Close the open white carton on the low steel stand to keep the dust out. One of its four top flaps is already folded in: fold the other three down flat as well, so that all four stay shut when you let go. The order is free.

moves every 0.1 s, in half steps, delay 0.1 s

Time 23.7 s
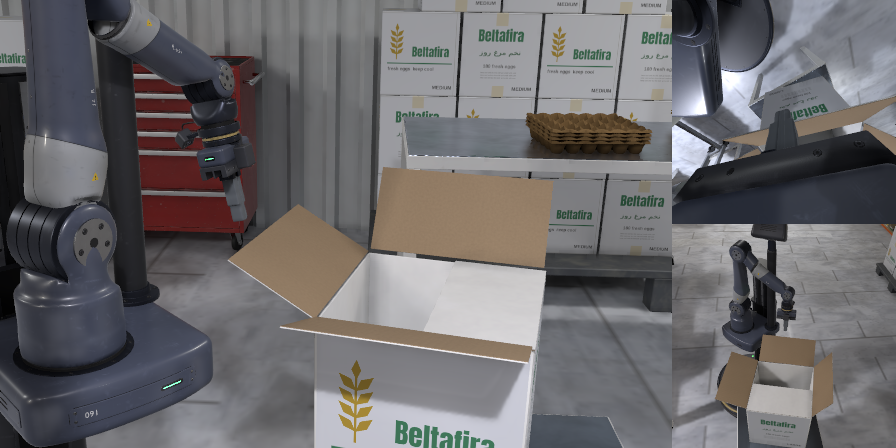C518 R462605562520598494528500596000e415499508

R515558494
R519554491
R526532488
R530504487
R535472489
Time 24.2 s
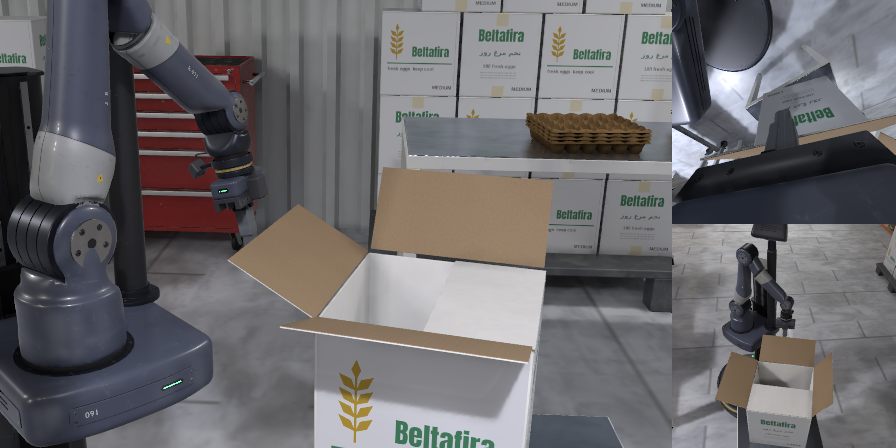C518 R469616560520598494528500596000e422500515

R538450486
R552440482500500502500
R563440478501500506500
R579444473501500508500
R588452470503500508500
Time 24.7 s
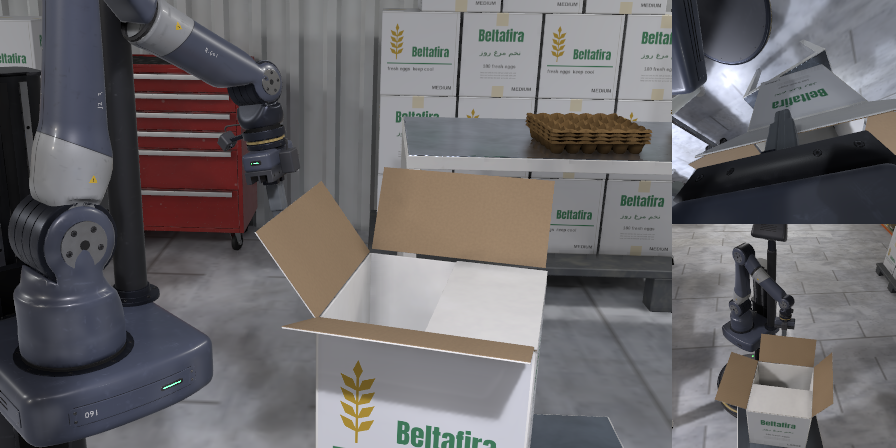C518 R485601556516599495528500596000e422500510

R594468469503500508500
R598484466501500508500
R600504466501500508500
R598522466501500508500
R592538469503500508500
